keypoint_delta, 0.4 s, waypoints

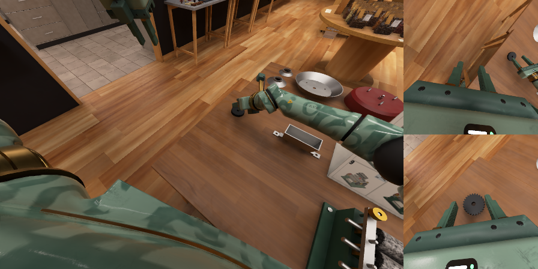R 185 429 476, -17 71 68, 97 1 23, 63. L -166 171 478, 13 94 32, 97 -6 -23, 35. Base. Camera 1319, 0 82 58, 100 0 0

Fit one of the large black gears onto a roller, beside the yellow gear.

R498552513484500496517500504 L500500500 B500500500
